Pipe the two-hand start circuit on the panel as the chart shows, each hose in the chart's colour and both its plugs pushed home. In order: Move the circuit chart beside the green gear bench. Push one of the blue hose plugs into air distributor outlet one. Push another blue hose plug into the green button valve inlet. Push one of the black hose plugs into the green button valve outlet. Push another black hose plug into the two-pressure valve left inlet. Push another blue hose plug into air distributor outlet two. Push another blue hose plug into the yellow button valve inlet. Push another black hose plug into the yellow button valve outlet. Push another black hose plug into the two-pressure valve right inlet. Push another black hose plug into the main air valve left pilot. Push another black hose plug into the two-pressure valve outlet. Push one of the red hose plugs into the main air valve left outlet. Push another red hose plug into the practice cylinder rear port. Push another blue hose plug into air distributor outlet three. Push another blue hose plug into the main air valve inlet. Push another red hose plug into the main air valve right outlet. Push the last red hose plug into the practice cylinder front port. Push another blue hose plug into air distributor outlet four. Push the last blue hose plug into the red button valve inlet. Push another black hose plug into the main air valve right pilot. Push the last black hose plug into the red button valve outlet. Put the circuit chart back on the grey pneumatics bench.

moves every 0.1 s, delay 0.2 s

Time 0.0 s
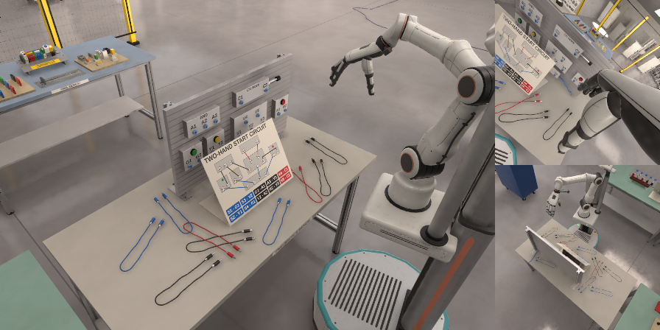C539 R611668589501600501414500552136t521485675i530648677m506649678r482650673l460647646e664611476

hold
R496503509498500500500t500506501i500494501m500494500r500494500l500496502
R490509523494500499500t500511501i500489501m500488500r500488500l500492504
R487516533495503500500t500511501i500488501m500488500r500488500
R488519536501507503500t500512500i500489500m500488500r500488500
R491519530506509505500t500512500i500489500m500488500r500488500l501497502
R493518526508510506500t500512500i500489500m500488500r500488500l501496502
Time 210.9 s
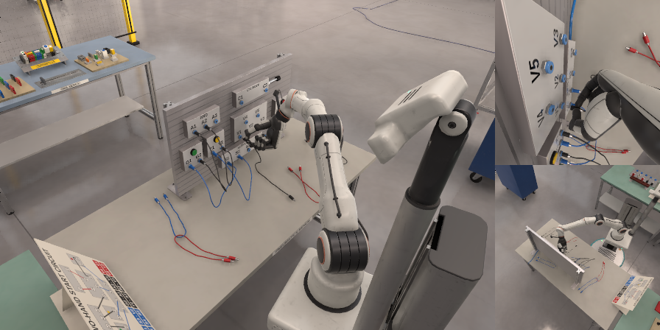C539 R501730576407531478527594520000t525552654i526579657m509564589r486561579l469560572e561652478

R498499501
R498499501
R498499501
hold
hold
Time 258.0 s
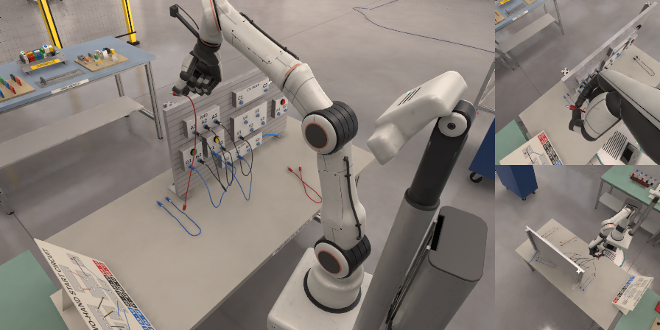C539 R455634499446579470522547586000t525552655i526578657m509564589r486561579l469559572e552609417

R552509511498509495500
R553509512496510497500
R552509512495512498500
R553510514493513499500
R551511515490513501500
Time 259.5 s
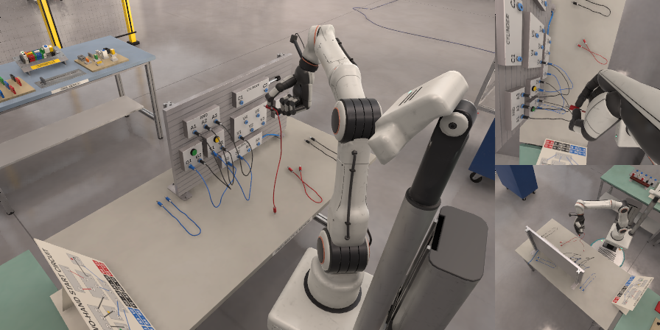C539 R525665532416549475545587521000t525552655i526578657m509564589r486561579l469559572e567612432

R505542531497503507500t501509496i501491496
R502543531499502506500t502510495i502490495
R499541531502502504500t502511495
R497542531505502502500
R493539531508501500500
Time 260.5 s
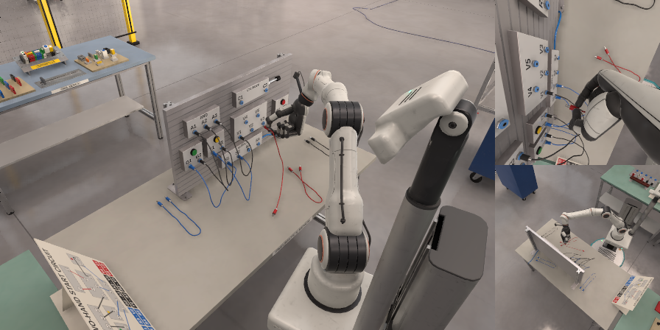C539 R522710567411541478534590529000t525552655i526578657m509564589r486561579l469559572e568634465

R476507524508500497500
R479500518
R483497514
R486497511
R491498506
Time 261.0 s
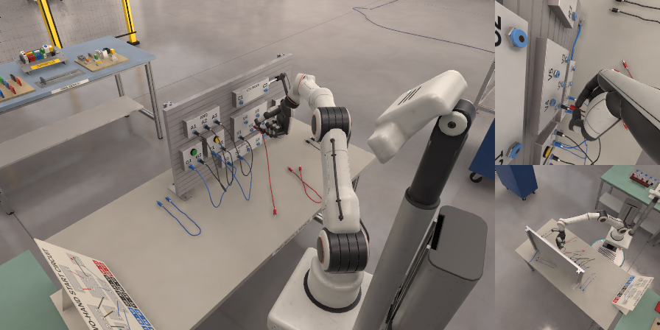C539 R511716580413546481536585538000t525552655i526578657m509564589r486561579l469559572e563642472

Rt501509495i502492496
R500498499t501508496
R500497499501501501500t500505497i500496498
hold
hold
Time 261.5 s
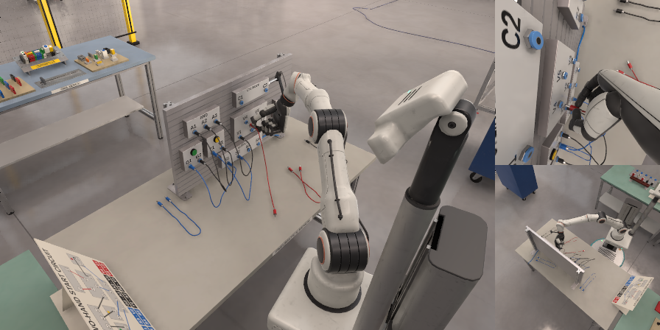C539 R509716582413546483536585539000t525552655i527578657m509564589r486561579l469559572e562644473

hold
hold
hold
R500499497
hold
R500498498
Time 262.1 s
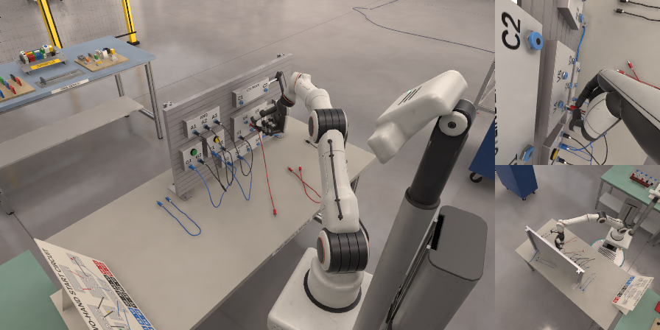C539 R509715582412545483536585539000t525552654i526578657m509564589r486561579l469559572e562643473

hold
hold
R499499500
R497499502
R496499502
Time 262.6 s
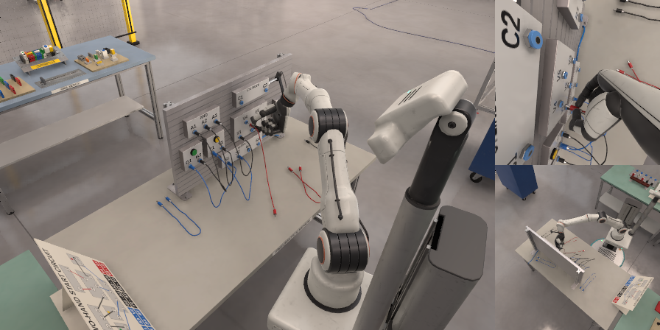C539 R509715582412545483536585539000t525552654i526578657m509564589r486561579l469559572e562643472

R496499502
R497499502
R498499501
R498499501
R498498501
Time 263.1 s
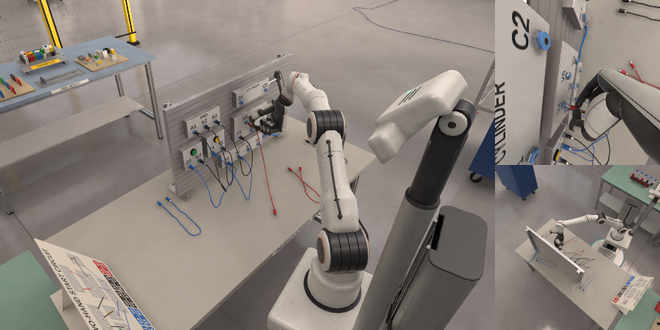C539 R507716584412545483536585539000t525552654i526578657m509564589r486561579l469559572e561645474

hold
hold
Rt502507497i501494497
Rt502508496i501493496
Rt502509496i502492496
Rt502510495i502491495
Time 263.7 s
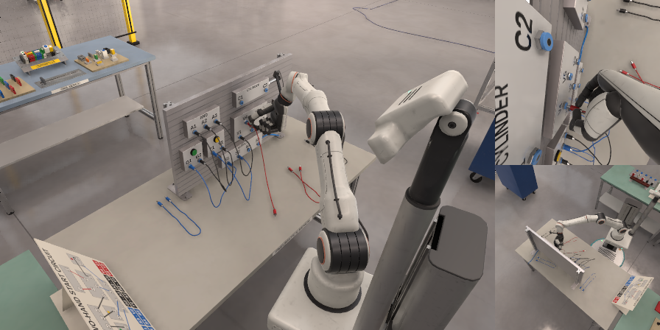C539 R506715584412545483536585539000t524552654i526578657m509564589r486561579l469559572e561646475

Rt502511495i502490495
hold
Rt502513494i502488494r499500500
R499499499t503519490i503483490m500500501
R499499500i503482490
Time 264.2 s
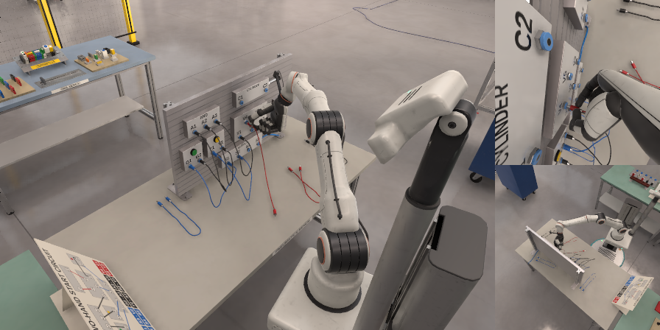C539 R506715584412545483536585539000t525552654i526578657m509564589r486561579l469559572e561646475

R499498500t503520490i503481489
R498496500i500480488
R498497500
R499499500
hold
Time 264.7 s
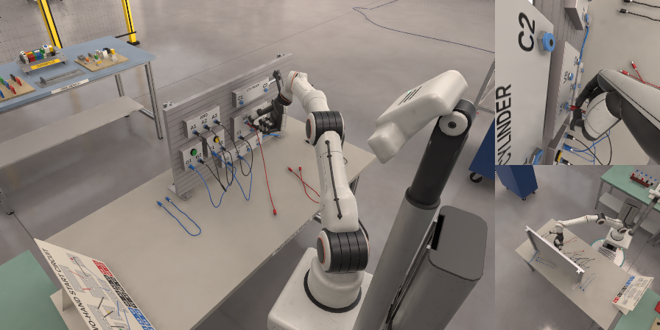C539 R506715585412545483536585539000t523553655i526578658m509564590r485561579l469559572e561647475

R498498501
R496498503
R495499504
R493499505
R492499505
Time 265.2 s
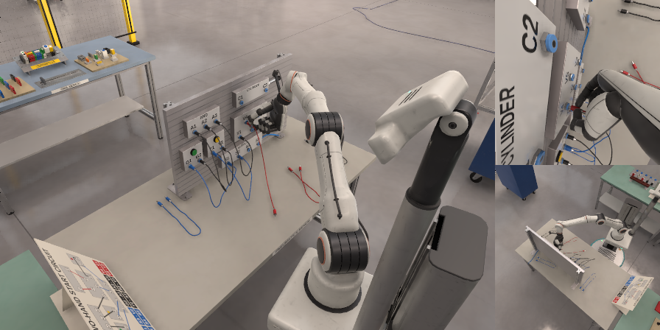C539 R506715585412545483536585539000t523553655i526578658m509564590r485561579l469559572e561648476

R492499504t507519489m500500499
hold
Rt505519490
hold
hold
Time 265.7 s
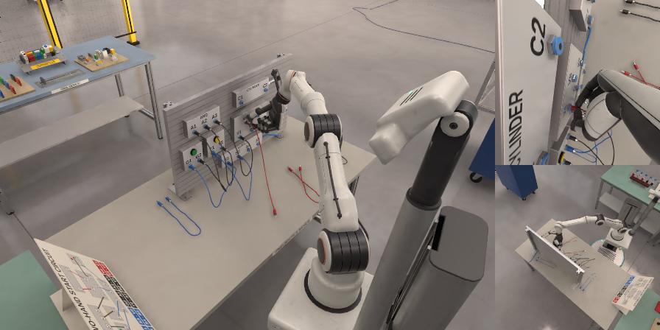C539 R504715587412545483536585539000t522553654i526578658m509564589r485561579l469559572e560650477

R499499498
R501499496
R501499496
R501499497
R501499497
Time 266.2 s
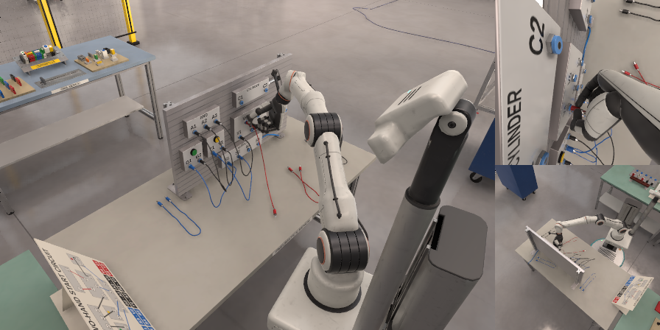C539 R504715586412545483536585539000t523553655i526578658m509564589r485561579l469559572e560649476

hold
Rt502514493i503485491
Rt501505498i501495498
Rt500499500i500501500
R501499498t500498500
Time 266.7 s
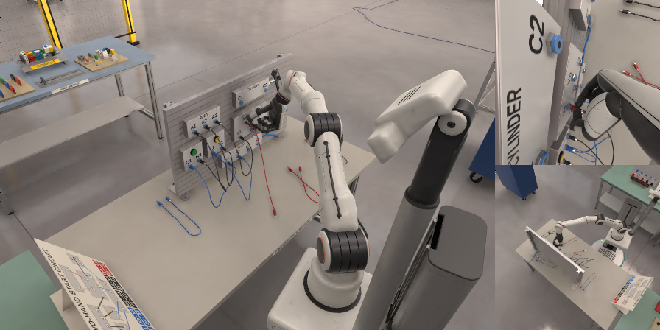C539 R505715586412545483536585539000t523552655i526578658m509564589r485561579l469559572e560649476

Rt500498500i500502500
Rt500497500i500502500
Rt500494500i499507499m500499503r500499502l500499502
Rt500490502i498511499m500499508
Rt501494500i499508499m500499508r500497508l501497507
Rt501499500i500503500m500500509r500498506l501499504
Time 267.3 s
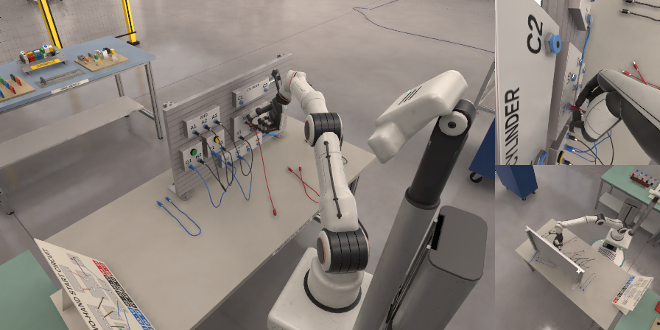C539 R505715586412545483536585539006t523547655i525584657m509563590r485560581l469559573e560649476

Rt501502499m500500508l501498507
Ri500499500m500500503r500500503l501499506
Rm500500503r500500503
Rm500500502r500500503
Rr500500503l501500501
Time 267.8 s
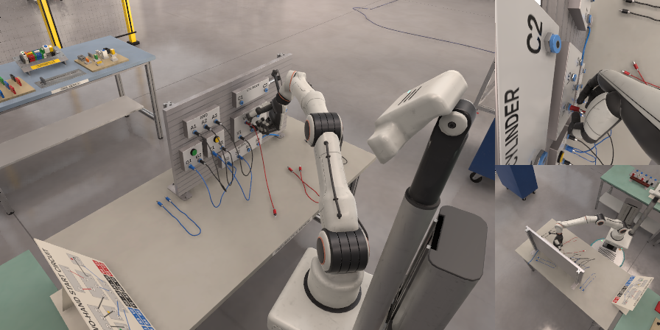C539 R505715586412545483536585539011t524544655i525589657m509563602r486558589l469556582e560649476

Rm500500502r500500503
Rm500499502
R501498499r500499502
R502497499
R508494501
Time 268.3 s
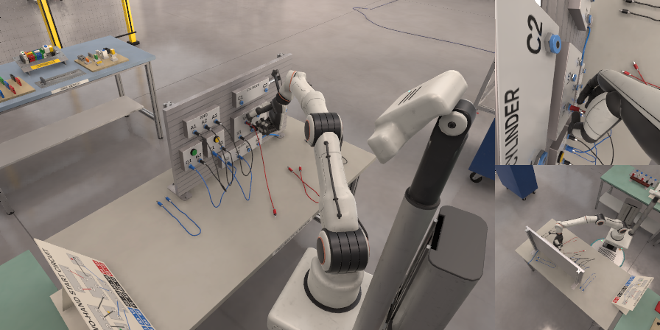C539 R505715586412545483536585539010t524544655i525589657m509562605r486558593l470556584e560649476

R515491503
R523490499
R527490493501498500500
R529493485504491501500
R528497480508483502500
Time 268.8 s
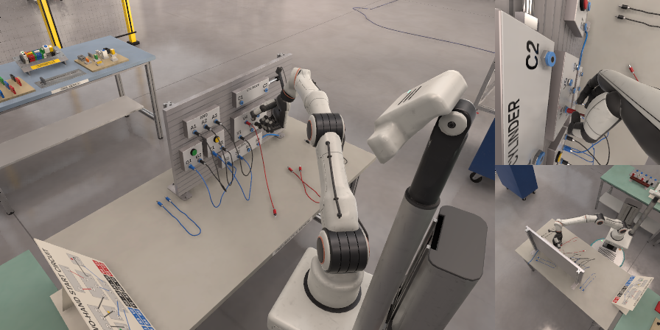C539 R511713587412545483536585539010t524544655i525589657m509561605r486557594l470556584e563649477

R525502478510478503500
R522506476511475504500
R516511474512474505500
R511516473512474505500
R506520473512473506500
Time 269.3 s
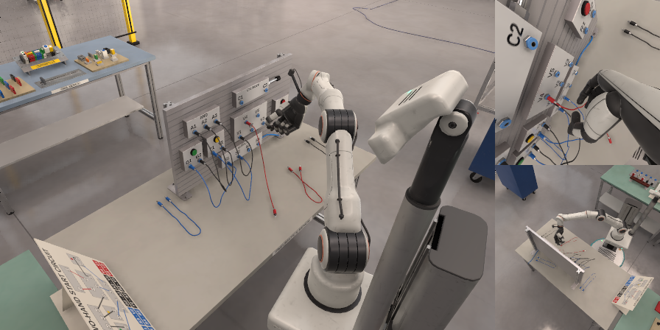C539 R526713575420546460514577562010t524544655i525589657m509561605r486557594l470556584e571644473

R504524473512473506500
R502526473513473506500
R501527471513473507500
R502525472513473507500
R504523472514473507500
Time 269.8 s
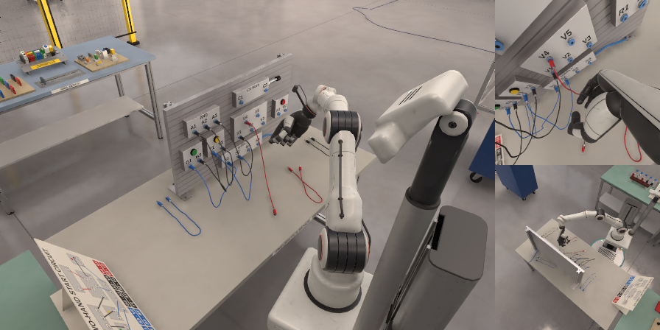C539 R530726559442551436470559575010t524544655i525589657m509561605r486557594l470556584e573647475

R505522471515474507500
R505521470515474507500
R505520471514474507500
R503521471513474508500
R501523470513473508500
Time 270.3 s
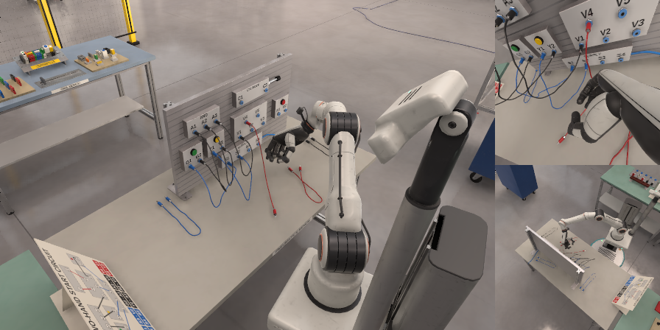C539 R533739545467562429432536564010t524544655i525589657m509561605r486557594l470556584e573648476

R498524471513473507500
R496526472512474507500
R495526474510475507500
R494524478508478507500
R494520481506481506500
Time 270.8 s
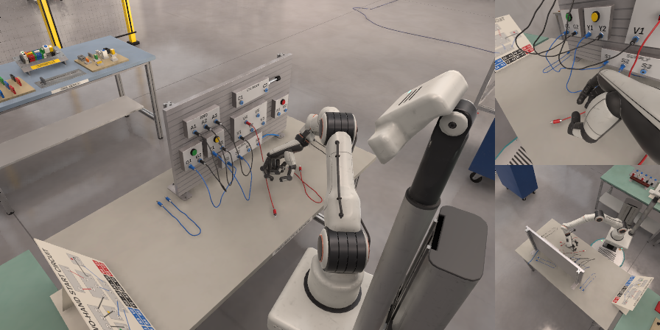C539 R534754529492578437404511525010t524544655i525589657m509561605r486557594l470556584e569649477

R495517484505485505500
R497513488504489504500
R499507493502494502500
hold
hold
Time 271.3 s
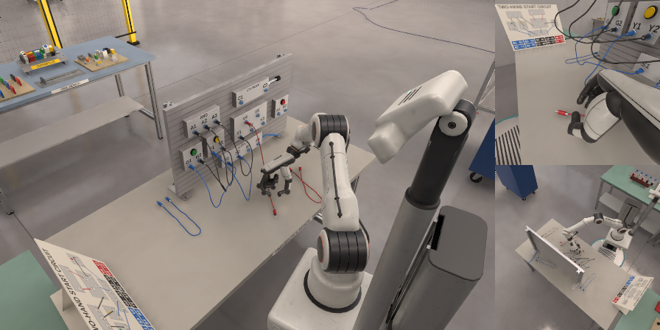C539 R533764521502584445400500497010t524544655i525589657m509561605r486557594l470556584e566652478

R500499499500500500500
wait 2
R500505489
R501511479500499500500
R502514474
R502513477500499500500
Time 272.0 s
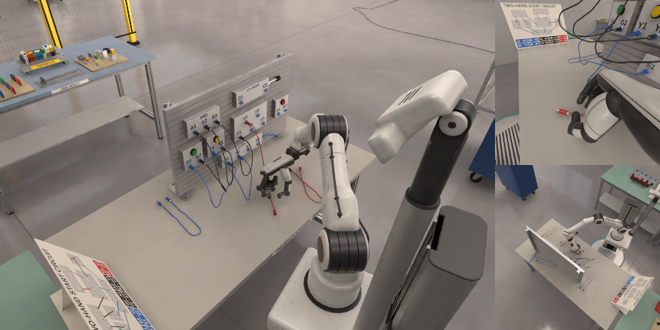C539 R532766518502584445400500495010t524544655i525589657m509561605r486557594l470556584e566651478

R501512486500499500500
R500511495
R500509499
R500507499
R500504499
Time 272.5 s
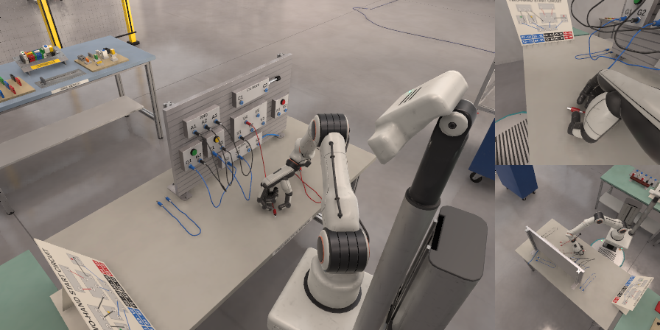C539 R533773511503584445400500493010t524544655i525589657m509561605r486557594l470556584e566650478

R500502499
hold
hold
R500500499t500502500i501497500
Rt500505500i501495500
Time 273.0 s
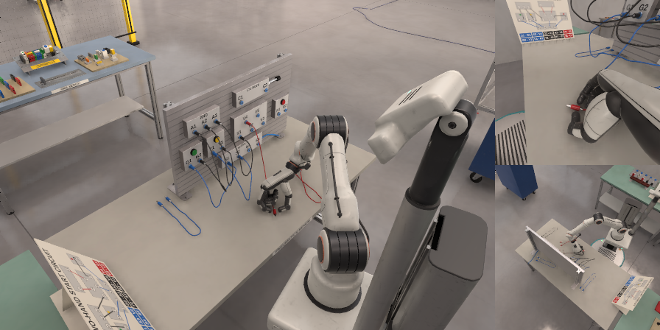C539 R533775511503584445400500493010t525544655i525589657m509561605r486557594l470556584e566652479

Ri501495500
Ri500495500
Rt499502500i500495500
Rt499502500i500495500
Rt499503500i500494500
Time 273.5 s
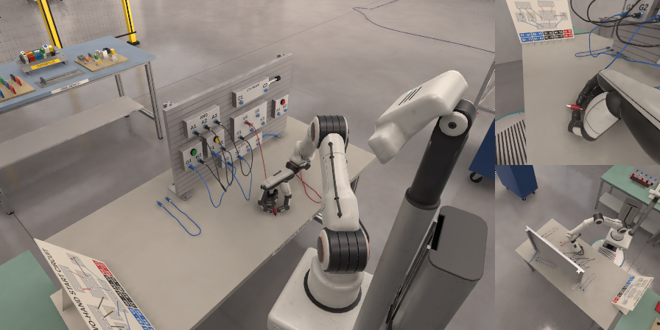C539 R533776511503584445400500493003t525549655i526584657m509561605r486557594l470556584e566652479

Rt500504500i501494500
Rt500501499i501497498
Rt500506497i501493496m500501497r500501497l500500498
Rt501511495i502489494m500499495r500500496l501500496
Rt500509497i501492496m500500495r500500496
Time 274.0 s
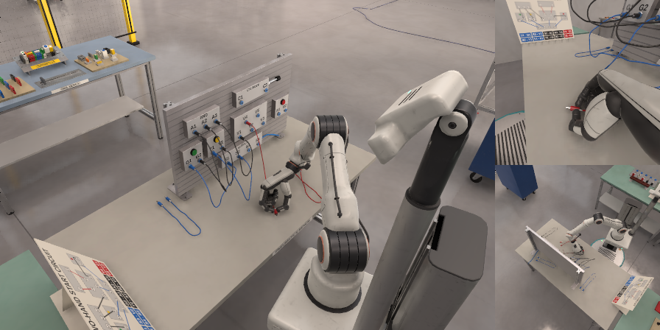C539 R533775511503584445400500493000t525550655i526579657m509561605r486557594l470556584e566652479

R500499499t500506498i501495498m500500495r500500496l501501496
R500495499t500507497i501494497m500500495r500500496l501501496
R500491499t500506498i501495498m500500496r500501496
R500484499m500500496r500501496l500501497
R500480499m500500496r500501496l500501497
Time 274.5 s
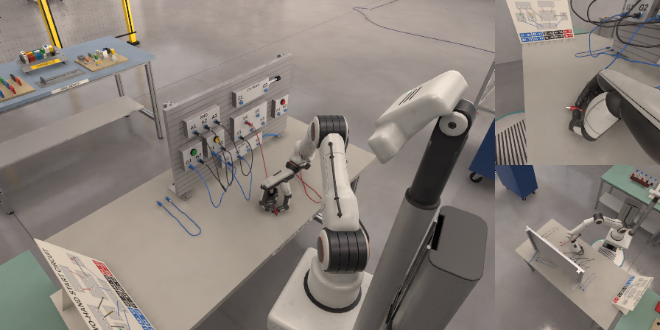C539 R533774511503584445400500493000t525551655i526578657m509561597r486557587l470557578e566651478

R500486499i501494497m500500496r500501496l500501497
Rm500501496r500501497l500501497
Rt501507497i501493496r499501497
Rt501506497i501494497m500502498r499502498l500501498
Rm500502498l500501499
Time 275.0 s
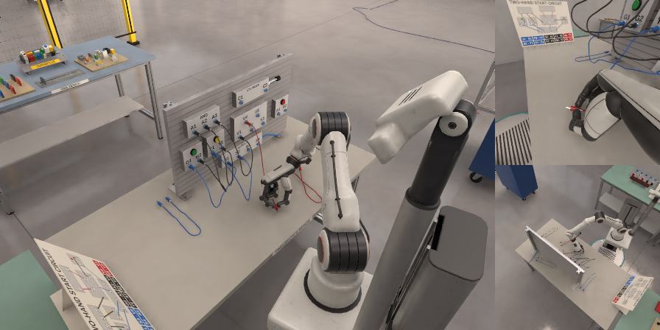C539 R533769511503584446400500493000t524551655i526578657m510562591r486558581l469558573e566648476

Rr500502499
R500498499r500502499
R501492504499505497500
R503484510497511494500
R504478514495516493500
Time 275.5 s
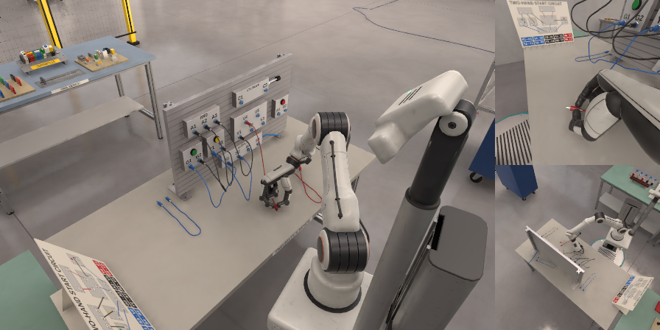C539 R533768511503583445400500494000t525551655i526578657m510564589r486561579l469559572e566647476

R503474516494518492500t500508497i501493496
R502473518493519491500i502492496
R502472520492521491500t501510496i502491495
R501473519492521491500t501511495i502490494
R499475518492520492500t502512495i502489494
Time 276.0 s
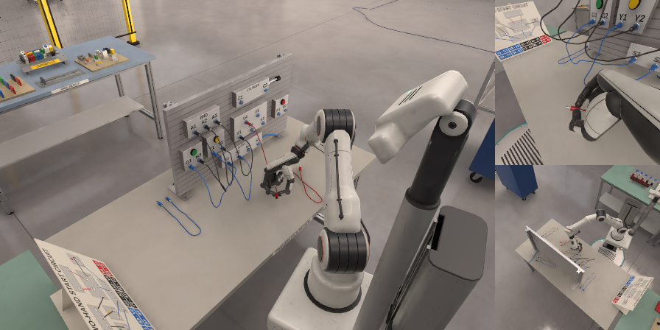C539 R534755520496576436405516525000t524551655i526578657m510564589r486561579l469559572e569642472

R497476518492520492500
R497477518491520492500
R495475519491520492500
R494476518491520493500
R493475518491521493500
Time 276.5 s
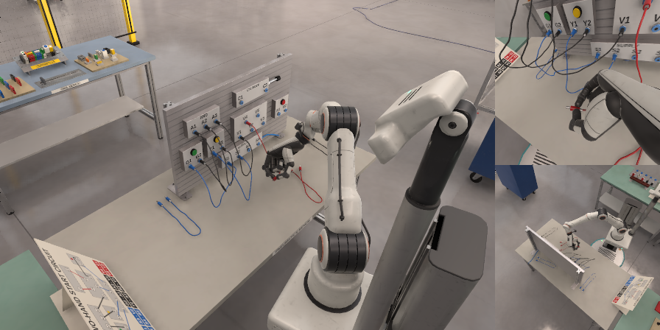C539 R532742530480566428425537554000t525552655i527578657m510564589r486561579l469559572e570639470

R493475517491521493500
R492474517491520493500
R492473517491521494500
R493472517491522494500
R493472516492522494500
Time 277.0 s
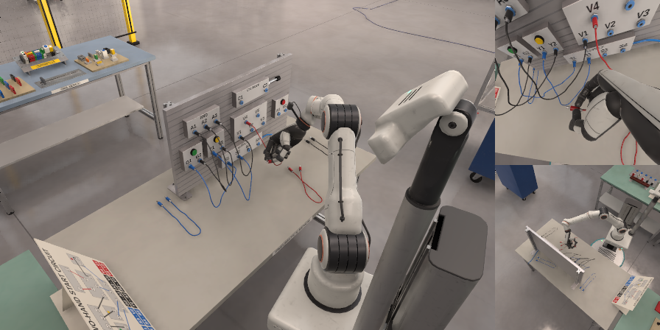C539 R527728540460557428456557570000t525552655i527578657m510564589r486561579l469559572e569636467

R493473516492521495500
R492473516492521495500
R492473516492521496500
R492473515492522496500
R493474515492522496500
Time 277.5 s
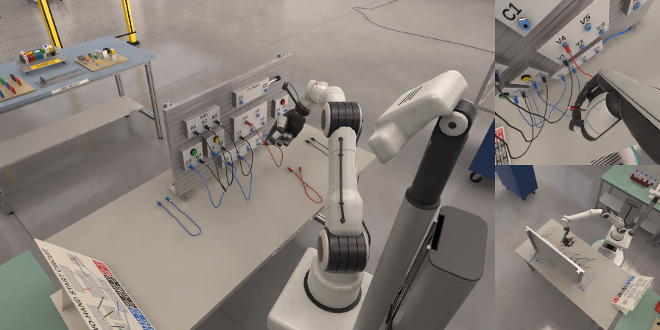C539 R523714550440552439488570571000t525552655i527578657m510564589r486561579l469559572e568632463

R492475515492522497500
R491475516493522497500
R490475515493522497500
R490474514493523498500
R491475514493522499500
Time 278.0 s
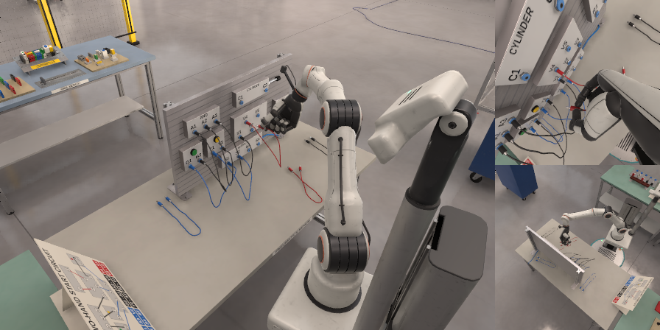C539 R517699561420549464524580555000t525552655i527578657m510564589r486561579l469559572e566628459

R490476514494520499500
R488482514496515499500
R485490514498509500500
R483496515
R484499513
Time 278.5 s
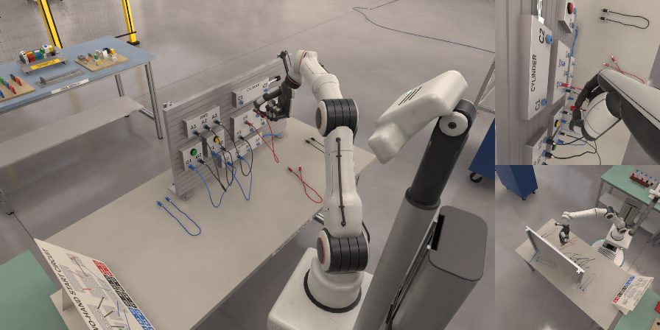C539 R511688570413548487541584536000t525552655i527578657m510564589r486561579l469559572e563627458

R487499511
R492499506
R497499501
Rt502510495i501490495
Rt501507496i500494497
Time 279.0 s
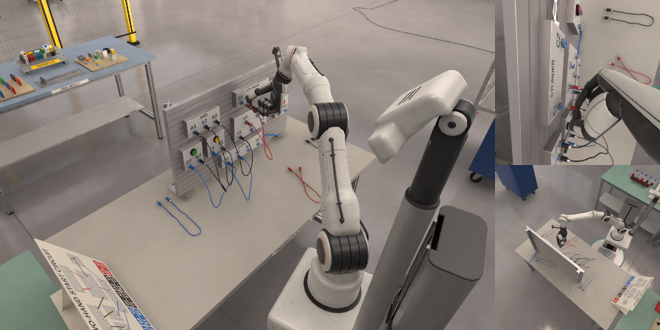C539 R504688577413548489542584534000t525552655i527578657m510564589r486561579l469559572e560634465

Rt501506497i500495498
hold
hold
hold
R499498500
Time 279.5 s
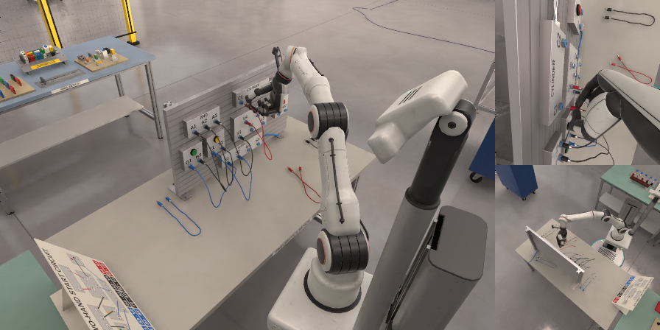C539 R504688577413548490542584534000t525551655i526578658m510564589r486561579l469559572e560634465

R497498501
R496498501
R496498501
R497498501
R498498501
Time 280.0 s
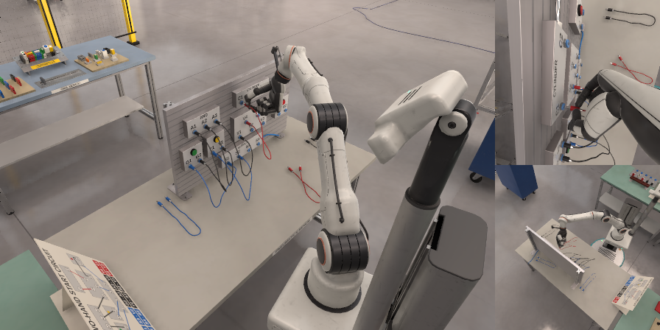C539 R503688578413548490542584534000t525551655i526578658m510564589r486561579l469559572e559635466

R498499501
R497499501
hold
Ri501494497
Rt501507497i501493496
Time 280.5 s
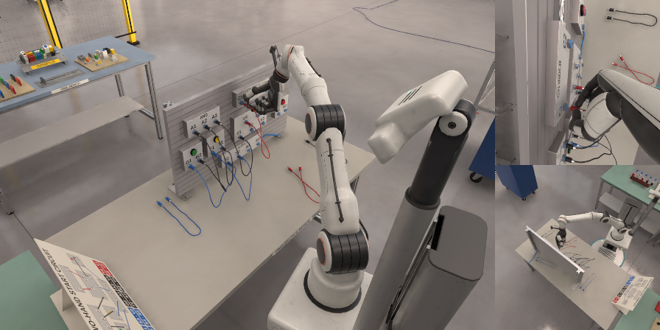C539 R501688580413548490542584534000t525551655i526578658m510564589r486561579l469559572e558637467

Rt502508496i502492495
Rt502509496i502491495
Rt502511495i502490495
Ri502489494
hold
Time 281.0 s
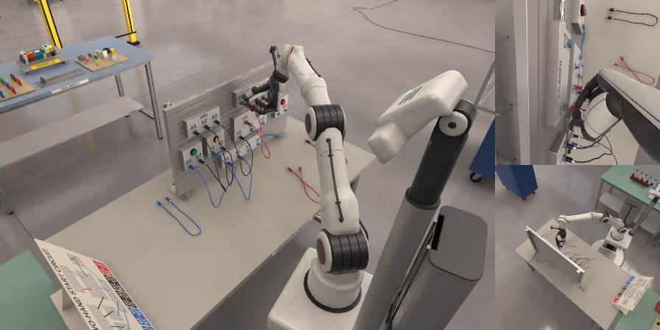C539 R501687580413548490542584534000t525551655i526578657m510564589r486561579l469559572e558637467

Rt502514493i502487493m500499501
Rt503519490i504482489
R499498499t503518491i504483490
Rt503519490i504482489
R499499499t503520490i504481489
R499499500
R498499500
hold
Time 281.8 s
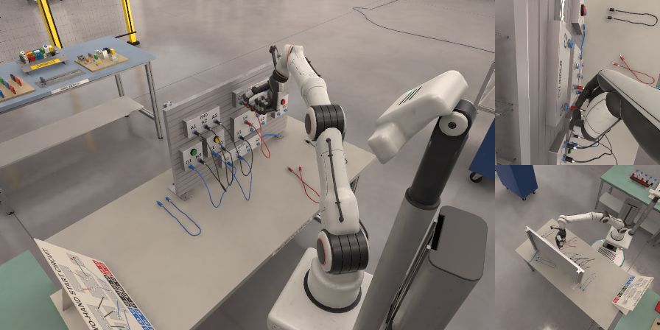C539 R501687580413548490542584534000t525552655i526578657m510563589r486561579l469559572e558637468

R498498500
R497498501
R494499503
R493499504
R492499505
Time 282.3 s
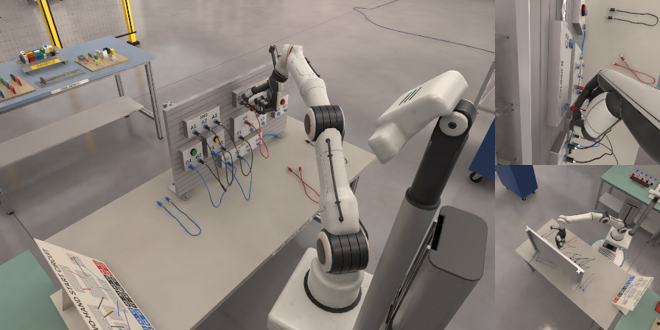C539 R500687580413548490542584534000t524552655i526578657m510563589r486561579l469559572e558639469

R493499503
hold
hold
R498499498
R501499496
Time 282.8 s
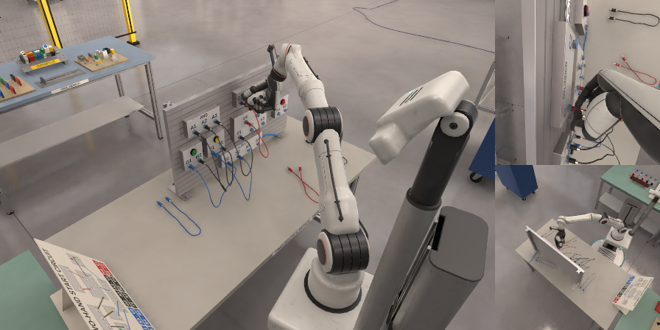C539 R499687582413548490542584534000t522552655i526578658m510563589r486561579l469559572e557641470

R501499496
Rt505518491i504482489m500501499
Rt504519490
Rt504520489i504481488
Rt503515492i503485491
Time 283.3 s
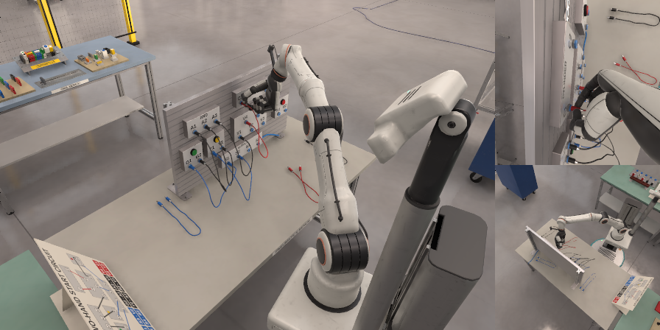C539 R499687581413548490542584534000t524552655i526578658m510564589r486561579l469559572e558639469

Rt501505498i501495498
Rt500499500i500501500
Rt500498500
Rt500498500i500502500
Rt500498500i500502500
Rt500495500i499507500m500499503r500499502l500499502
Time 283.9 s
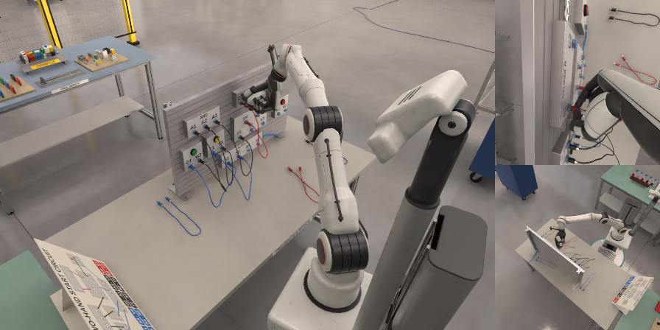C539 R499687581413548490542584534001t524550655i526580658m510564588r486561579l469559572e558639469

Rt500492500i498512499m500498509
Rt501495500i499509499m500497510r500497508l501497507
Rt501499499i500504499m499498510r500498506l501498504
Ri500499500m499500508r500496506l501498508
Rt500501500r500497505
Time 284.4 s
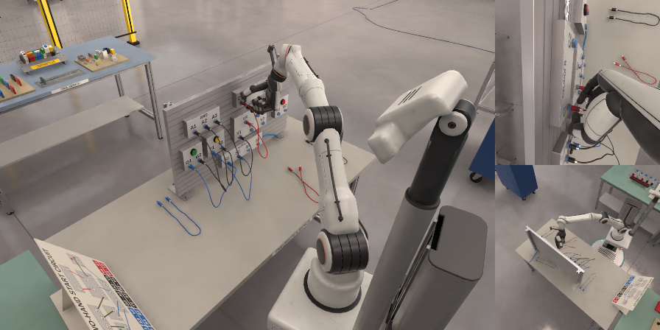C539 R499687581413548490542584534012t524543655i525591657m510562598r486559585l469557577e558639469

Rr500498504l501499506
Rm500500502r500500503
Rr500501502
R501498499r500501502
Rr500501502
hold
